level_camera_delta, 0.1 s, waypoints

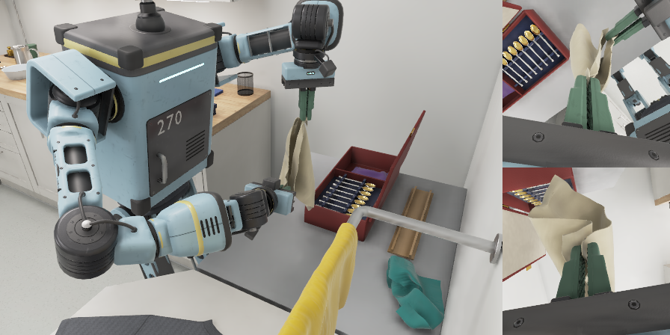R 70 541 809, 42 34 84, -90 1 44, 6. L 120 350 843, 0 100 1, -99 0 -12, 2. Base. Camera 750, -1 50 86, 100 2 0

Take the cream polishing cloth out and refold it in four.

R501501500500499500495 L501500500500498500498 B500500500
